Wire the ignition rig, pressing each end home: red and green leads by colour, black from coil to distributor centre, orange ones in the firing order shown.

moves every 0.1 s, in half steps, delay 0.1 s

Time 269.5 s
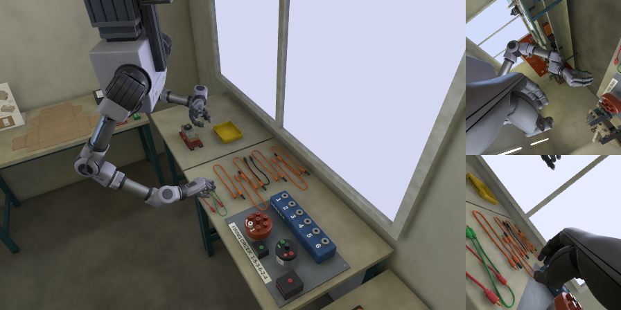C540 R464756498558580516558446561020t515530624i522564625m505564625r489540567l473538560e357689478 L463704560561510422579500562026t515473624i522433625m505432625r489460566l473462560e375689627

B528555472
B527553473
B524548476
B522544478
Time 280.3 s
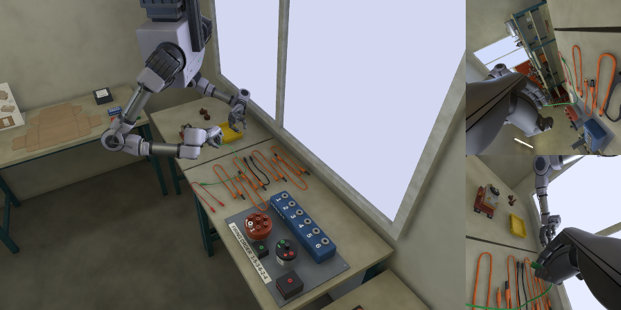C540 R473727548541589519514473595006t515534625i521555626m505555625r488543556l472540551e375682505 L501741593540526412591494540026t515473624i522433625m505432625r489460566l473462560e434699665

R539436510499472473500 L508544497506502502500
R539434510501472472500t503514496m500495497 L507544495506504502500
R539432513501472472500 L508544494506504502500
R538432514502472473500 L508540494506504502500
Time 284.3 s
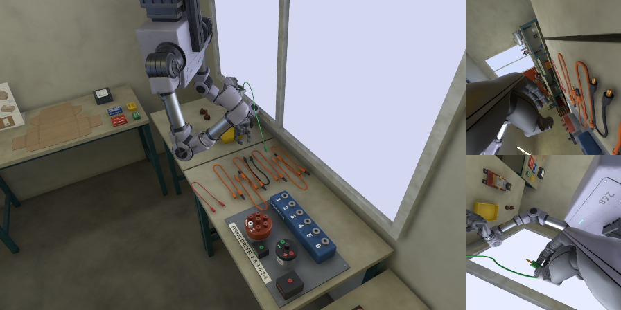C540 R503665559565533569427500569006t516534625i521556626m505555624r488543556l472540551e441705513 L505759590528525407596500529026t515473624i522433625m505432625r489460566l473462560e451705655

hold
hold
hold
hold
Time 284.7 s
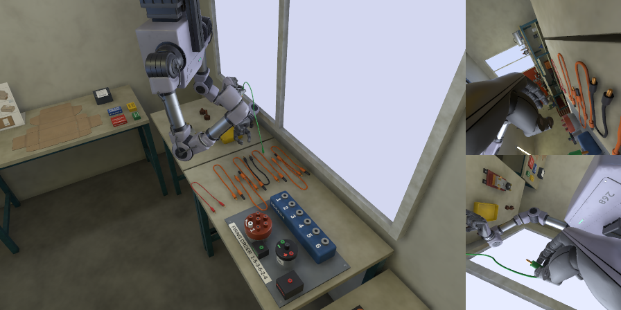C540 R503665559565533569427500569006t516534625i521556626m505555624r488543556l472540551e441705513 L505759590528525407596500529026t515473624i522433625m505432625r489460566l473462560e451705655

hold
hold
hold
hold
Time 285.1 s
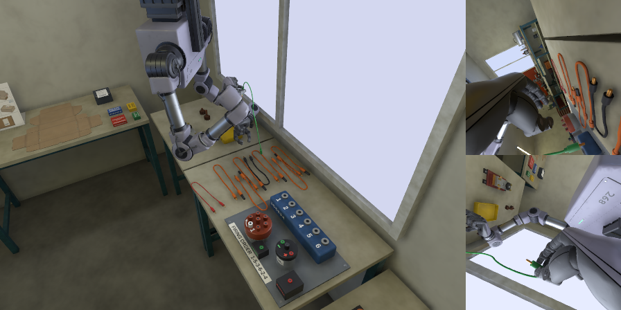C540 R503665559565533569427500569006t516534625i521556626m505555624r488543556l472540551e441705513 L505759590528525407596500529026t515473624i522433625m505432625r489460566l473462560e451705655

hold
hold
hold
hold
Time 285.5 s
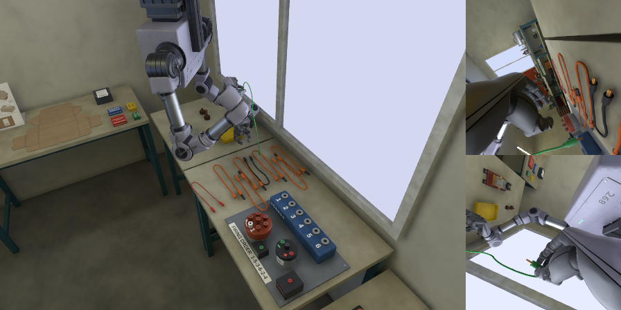C540 R503665559565533569427500569006t516534625i521556626m505555624r488543556l472540551e441705513 L505759590528525407596500529026t515473624i522433625m505432625r489460566l473462560e451705655

hold
hold
hold
hold
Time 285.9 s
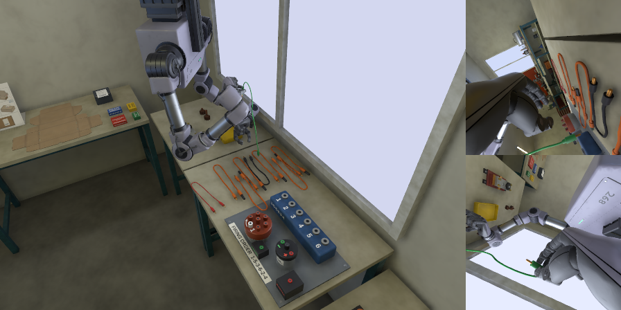C540 R503665559565533569427500569006t516534625i521556626m505555624r488543556l472540551e441705513 L505759590528525407596500529026t515473624i522433625m505432625r489460566l473462560e451705655

hold
hold
hold
hold
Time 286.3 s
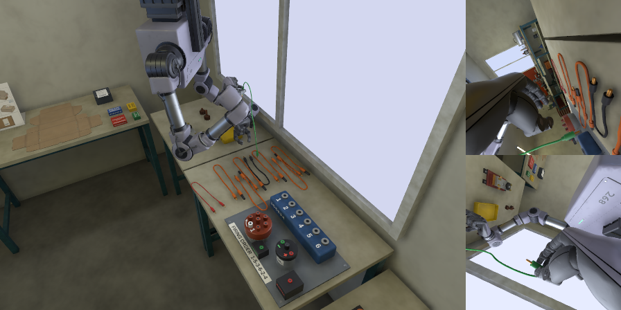C540 R503665559565533569427500569006t516534625i521556626m505555624r488543556l472540551e441705513 L505759590528525407596500529026t515473624i522433625m505432625r489460566l473462560e451705655

hold
hold
hold
hold
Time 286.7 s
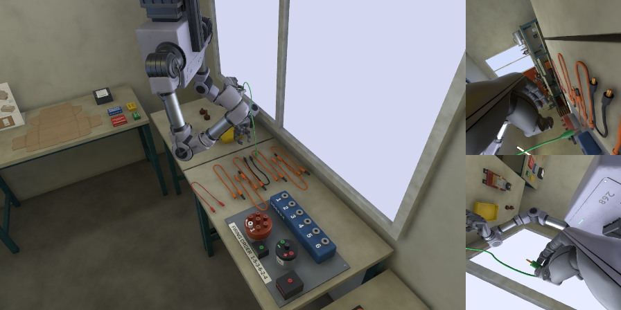C540 R503665559565533569427500569006t516534625i521556626m505555624r488543556l472540551e441705513 L505759590528525407596500529026t515473624i522433625m505432625r489460566l473462560e451705655

hold
hold
Rt500510497
hold
